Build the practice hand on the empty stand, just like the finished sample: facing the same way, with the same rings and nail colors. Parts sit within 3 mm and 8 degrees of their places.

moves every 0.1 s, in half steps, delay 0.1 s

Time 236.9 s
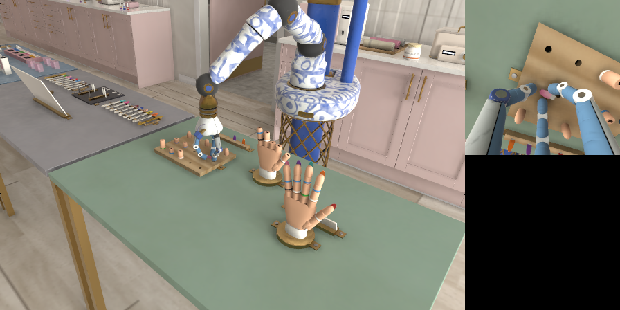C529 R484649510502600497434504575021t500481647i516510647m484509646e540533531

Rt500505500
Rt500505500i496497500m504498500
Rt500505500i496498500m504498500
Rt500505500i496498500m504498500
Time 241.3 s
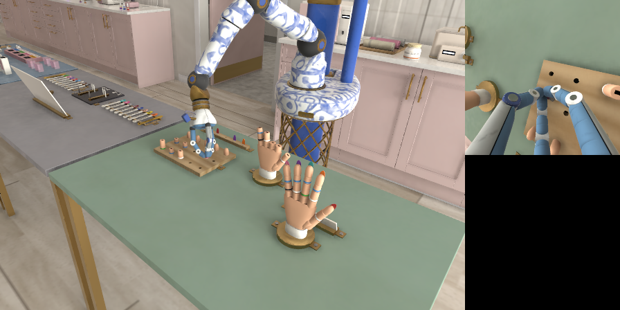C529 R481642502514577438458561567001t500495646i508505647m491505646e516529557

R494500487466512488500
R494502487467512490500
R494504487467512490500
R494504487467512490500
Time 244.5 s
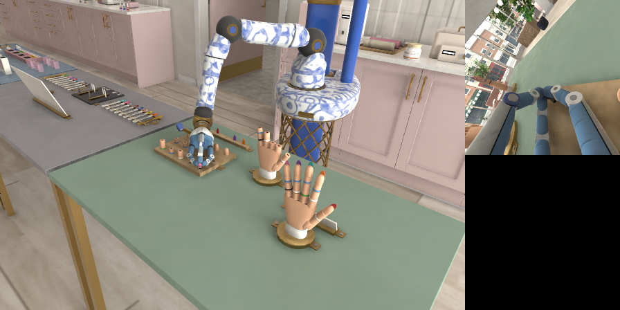C529 R476645495503525403490596525001t500495646i508505647m491505646e499556574

R501502502
hold
R500500500
hold
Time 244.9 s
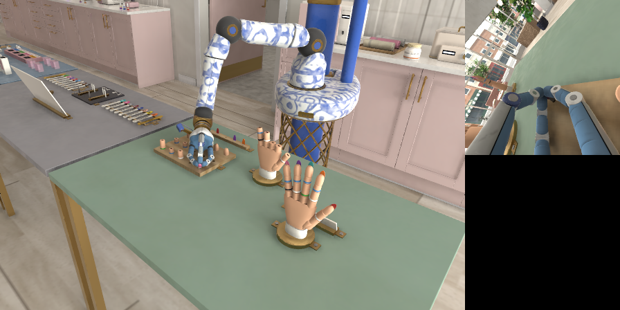C529 R476645495503525403490596525001t500495646i508505647m491505646e499556574

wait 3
R500502500
R501502502
R501502502
hold
R499502503
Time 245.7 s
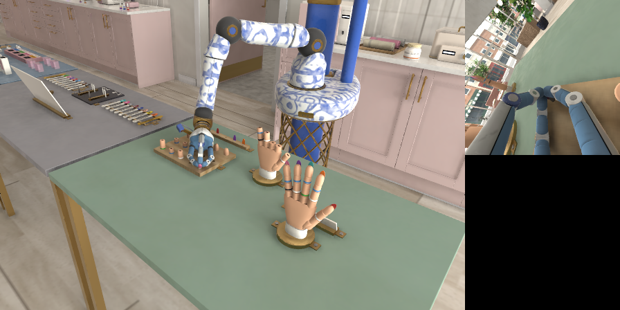C529 R476646495503525403490596525001t500495646i508505647m491505646e499556574

hold
hold
hold
hold
R500500500
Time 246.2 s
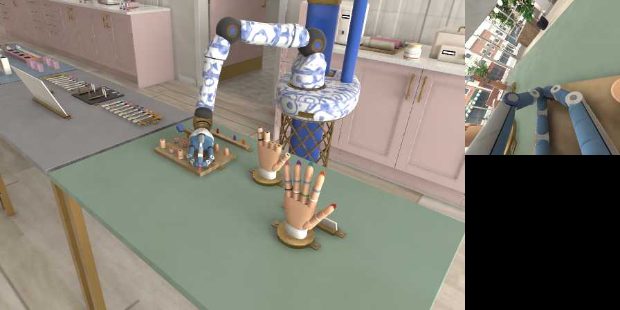C529 R476646495503525403490596525001t500495646i508505647m491505646e499557575

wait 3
Rm503499498
Rt500499499i498498498m502500499
Rt500494500i502501499m499502500
Rt500492501i504502500m497503501
hold
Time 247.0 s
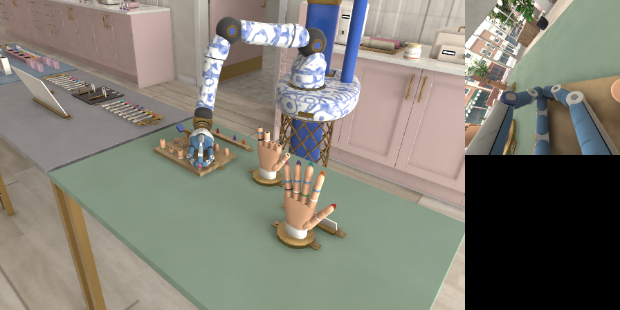C529 R476646495503525403490596525005t500490646i509505646m490505646e499557574

Rm497503501
Rt500499500
hold
Rt500497500i503502500m496504501
R501500502m495505500
R500498504t500498500
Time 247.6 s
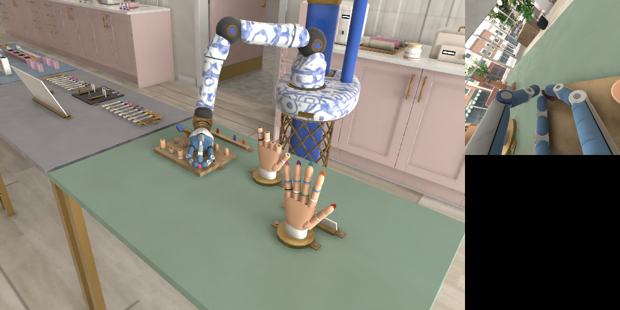C529 R476646495503525403490596525013t500485647i513507647m487506647e499556574

R501494509m496505500
R500492512
R499488510
R500486507m501499500
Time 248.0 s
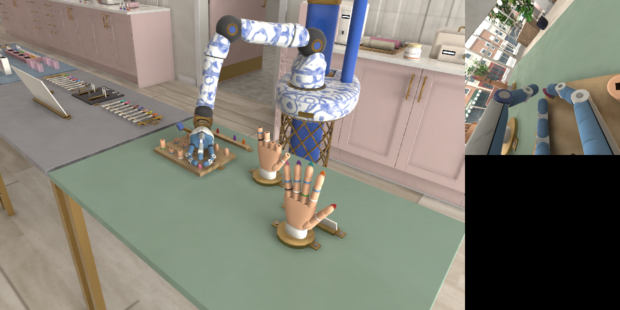C529 R476644498503525403490596525020t500484647i515508647m483511647e499554576

R499486506m502497500
R500488504
Rm502498500
hold
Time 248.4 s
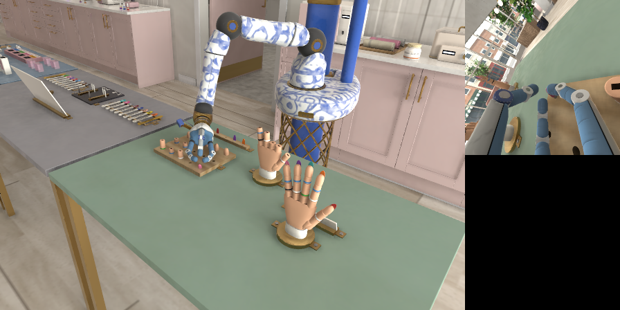C529 R476642499503525403490596525018t500484647i515508647m485509647e499552576

hold
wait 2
R500498500503498501500t500502499i498499499m501499499
R500496500508494502500t500501500i498499500m501499500
R503492501515490505500t500501500
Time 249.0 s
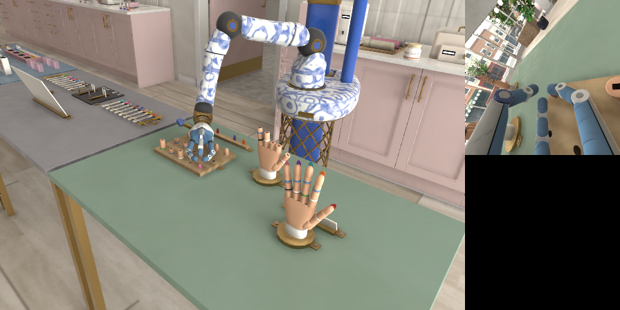C529 R476642499504527404490596526016t500485647i514508646m486508646e500551576

R504490500522486505500
R504490500530480507500
R506488498535476511500
R506488498538474511500
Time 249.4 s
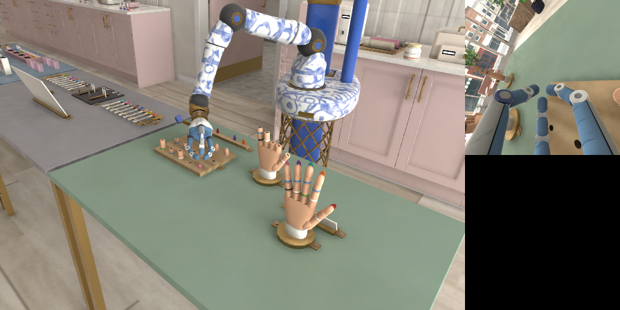C529 R477641499514544411481589542014t500485647i513507647m487507647e505541569

R506488498540474510500
R505488497542474511500
R507490496542474511500
R508492495541474512500
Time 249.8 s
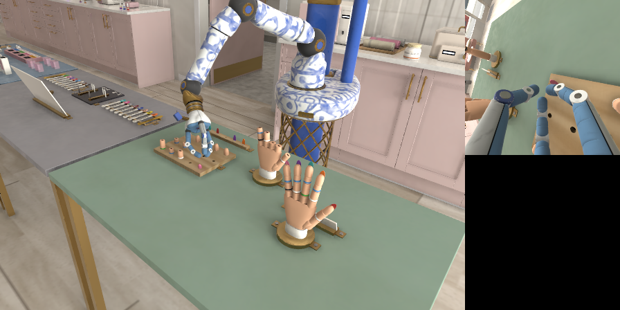C529 R479639499524570433464571561014t500485647i513507647m487507647e514533557

R508494495540474510500
R507494496540472510500
R508494495541474512500
R510496496542474511500
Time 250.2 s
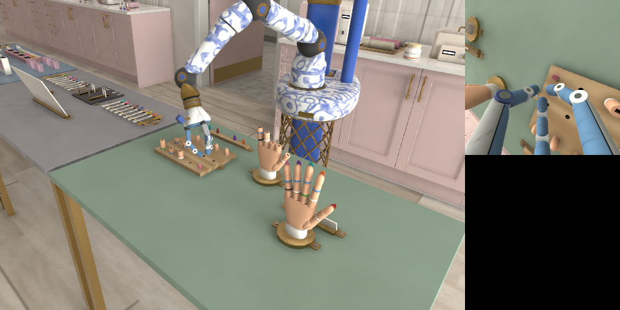C529 R481638499527590466443543570014t500485647i513507647m487507647e523533545

R511498495542474511500
R511500495541472509500
R511500495540472510500
R511500495541474512500
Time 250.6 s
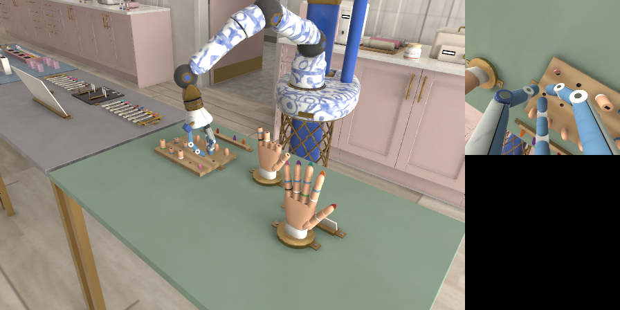C529 R482638499523597496429520568014t500485647i513507647m487507647e531539534

R511500495542474511500
R512502497539474509500
R511502498536476508500
R508502497531480508500
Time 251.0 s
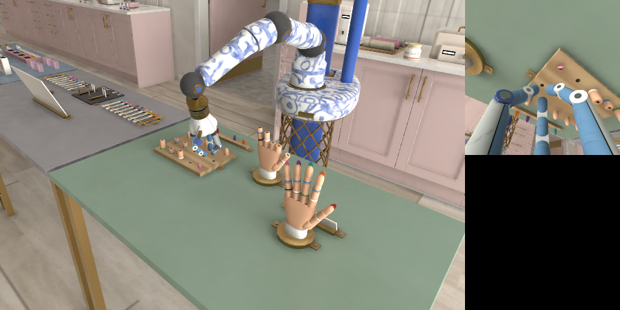C529 R484638499513595529416495555014t500485647i513507647m487507647e537550525

R506502498527482509500
R506502498519488504500
R504502500511494502500
R501502502506496501500
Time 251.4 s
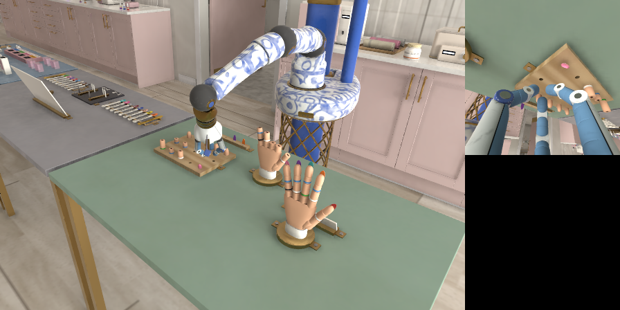C529 R485638500504589546412482543014t500485647i513507647m487507647e540557522

hold
hold
hold
B506498500
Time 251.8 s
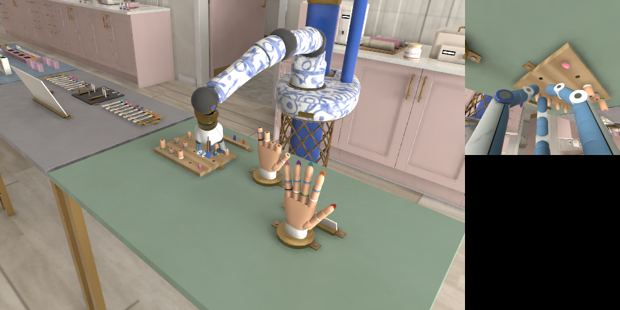C529 R485638500503588547411481542014t500485647i513507647m487507647e540557522

B515495500
B524491500
B527490500
B525491500
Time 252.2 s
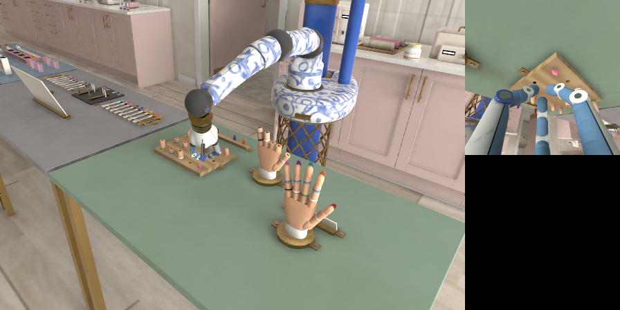C529 R478638491503588547411481542014t500485647i513507647m487507647e534557515

B518493500
B509497500
hold
hold
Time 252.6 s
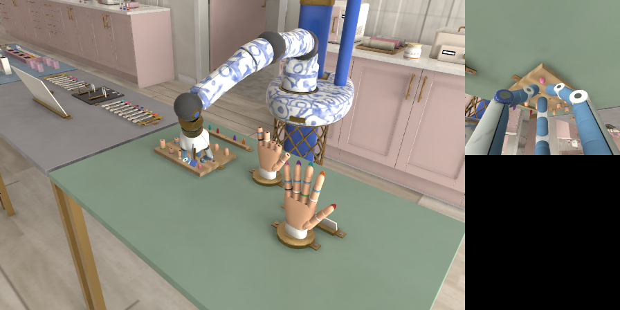C529 R476638489503588547411481542014t500485647i513507647m487507647e530557511

hold
hold
hold
hold
R498508501
